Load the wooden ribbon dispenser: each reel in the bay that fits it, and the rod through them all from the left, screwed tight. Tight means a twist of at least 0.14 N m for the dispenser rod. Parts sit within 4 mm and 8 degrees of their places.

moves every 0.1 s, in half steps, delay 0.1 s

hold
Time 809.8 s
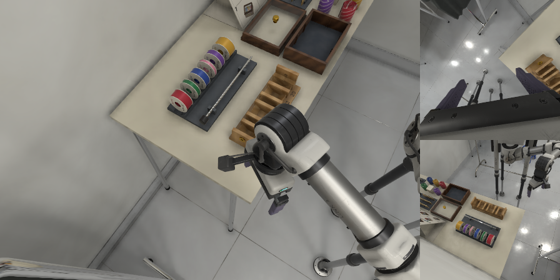C563 R514662301497600491462507592110e579629247

B496500500
B489500500
B484500500
B487500500
hold
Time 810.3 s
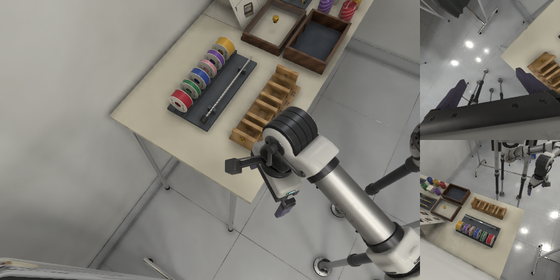C563 R518662299497600491462507592110e582629245

hold
hold
hold
hold
hold
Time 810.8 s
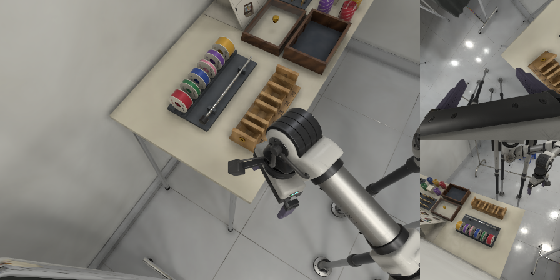C563 R519662299497600491462507592110e584629245

R498504514501502502460e503482505
R498508535500506504460e503468510
R495516565501512511460e486476516
R493522591503518514460
R490528613504522516468
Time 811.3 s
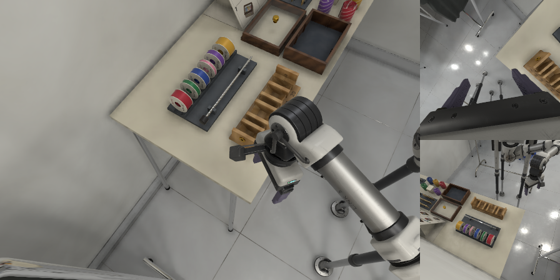C563 R518664308491599492467505594086e583624246

R490528622505524518500e430516534
R491530628505526518500e422520540
R491530628505526518500
R490530626505526518500
R491530628505524520500
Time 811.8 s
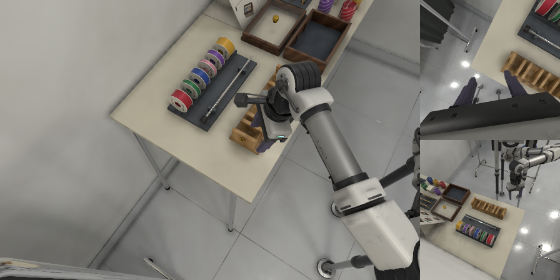C563 R515671339475597498488499599061e566626256

R489530629505524520500
R489530629505524520500
R489528629505526518500
R491528628505526518500
R491528628505526520500
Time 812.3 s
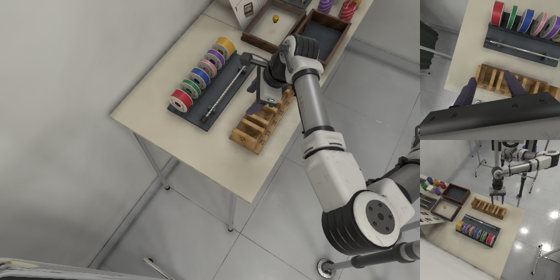C563 R513678368462592508508495600061e548626275

R491528628505524520500
R491528628504524521500
R489528629504524521500
R490528631505526520500
R491528628505526518500
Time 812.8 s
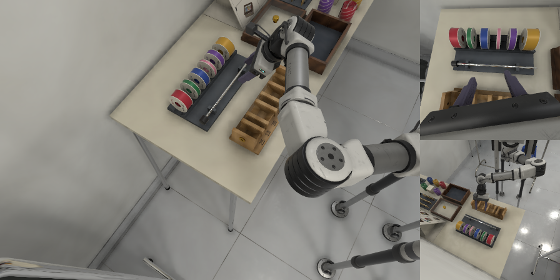C563 R510686401450584520530496595061e535628300

R491528628505524520500
R490528626505524520500
R483534616504522516500
R476540598503518514500
R473538565
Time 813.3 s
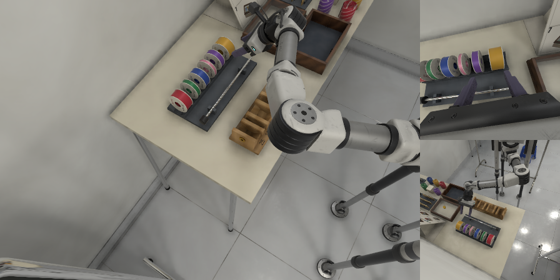C563 R507694436444575535552499586061e530635325

R475530535502504504500
R484516513
hold
hold
hold
R492508502
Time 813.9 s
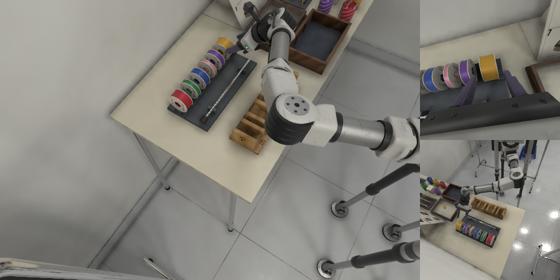C563 R504699443443573537554500584061e530640333

R484518508
R476528514501500502500
R474532520
R477530516
R481522512
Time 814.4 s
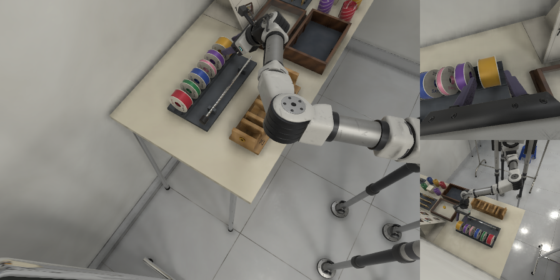C563 R499705446442573538554500584061e529644335

R490512507
hold
hold
R499500498500500500460
R499500498500500500460
R500500500500500500460
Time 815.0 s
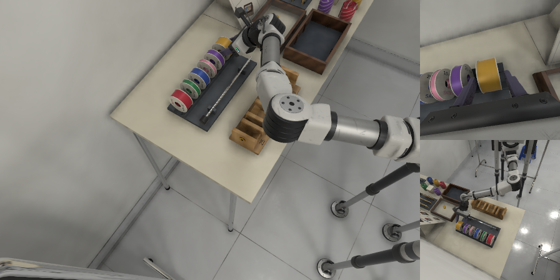C563 R497707447442572538554500584061e529646337

hold
hold
R500500500500500500460
R500500500500500500490
R500500500500500500490
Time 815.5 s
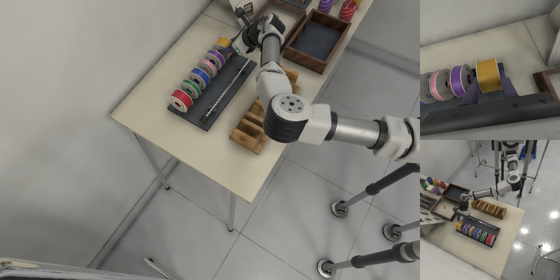C563 R497707447442572538554500584041e529646337

R500500500500500500490
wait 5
R500482500
R500460500
R502426495
R507406483
R520406456497500499500
R533426427495500496500e508442433
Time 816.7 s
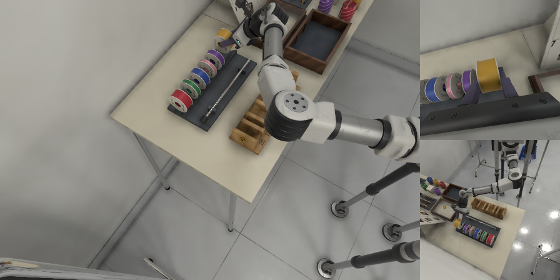C563 R498695446442572538555500584041e530640334

R542458407495500496500e509452412
R546484396497500495500
R549500390496500493500
R550504387495500491500
R550502387495500494500
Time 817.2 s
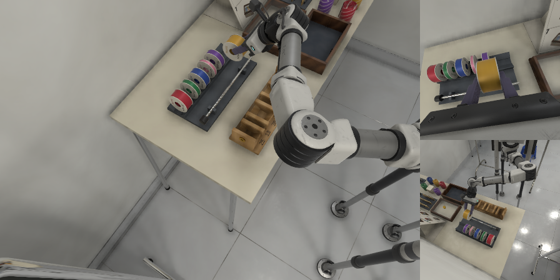C563 R507684426445575536555500584041e532630313

R549502390495500494500
R549502390495498494500
R549504390496498493500
R548512392496500493500
R544524401e553504406
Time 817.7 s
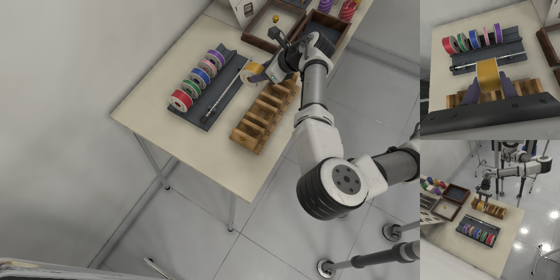C563 R521685395449579533554500584041e541627287

R531534433496500497500
R516538465
R504526491499500498500
R501512497
hold
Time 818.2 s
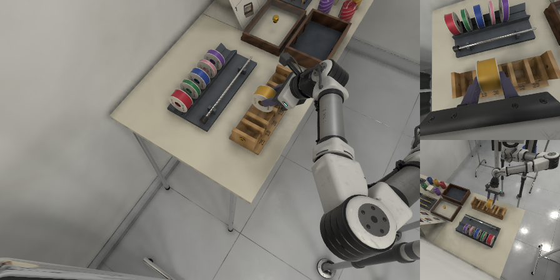C563 R528691380451581531555501584041e548629273

hold
R500514500
R500528500
R500540500
R499544498
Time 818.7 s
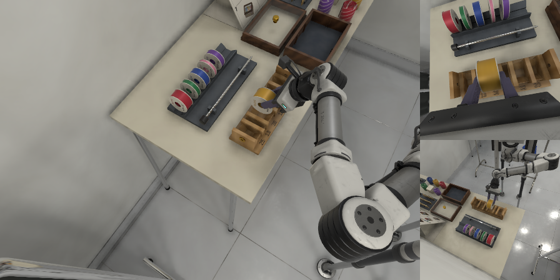C563 R528694380451581531555500584041e547631273

R499544498
R500540500
R500534500
R502528499499500498510
R502516499
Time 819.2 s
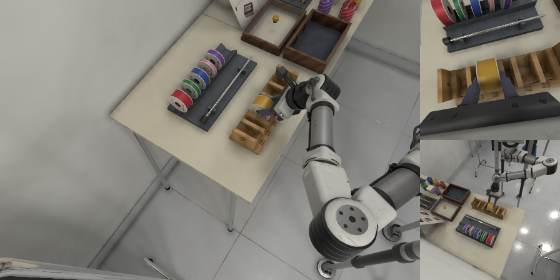C563 R528705380451581532555500584041e545638274

R500506500500500500500
hold
R500500500
hold
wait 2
R502484499
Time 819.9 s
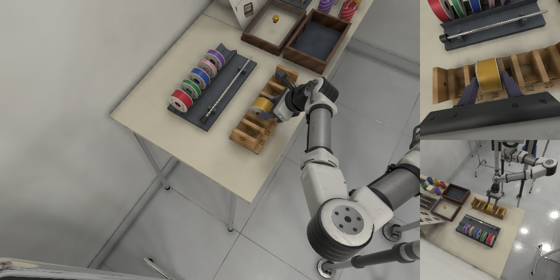C563 R528707380452582531555500584051e544639274

R504466498
R506436499e517454494
R501420506501500502492e518444500
R481438537502500504500e492464533
R456474572503500505500e462492562
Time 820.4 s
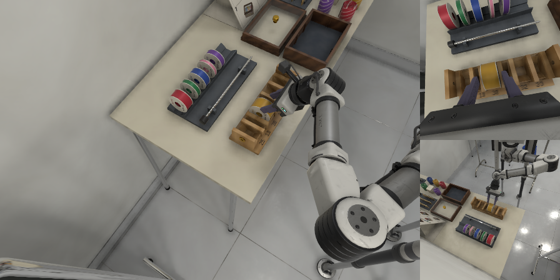C563 R529696380451581532555500584051e547631274

R440504593505500504500
R436512595505500504500
R437514593505500506500
R437516593504500507500
R438518594504500507500
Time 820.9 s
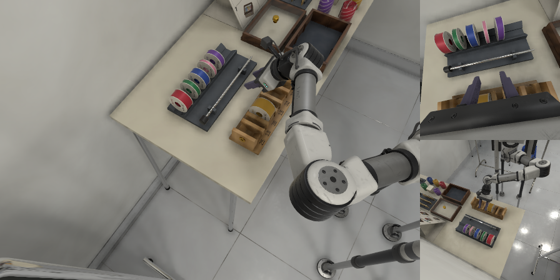C563 R515694401448578534555500584043e536633293

R438516594504500507500
R439516592505500506500e480522584
R442514585505500506500
R455512566
R470508542503500505500
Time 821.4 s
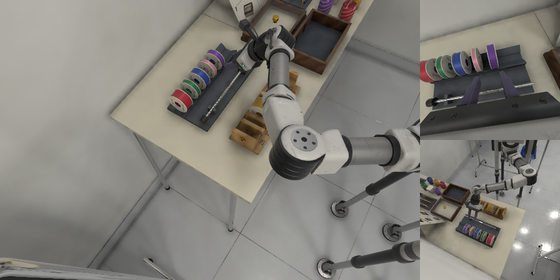C563 R499698424444575536554500584043e530639314

R485504519
R495500507
hold
hold
R493510504
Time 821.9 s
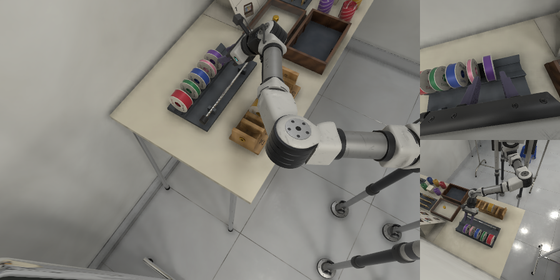C563 R495699430442573537554501584043e529641320

R486520507
R478530514
R475532517
R477530516
R482524514
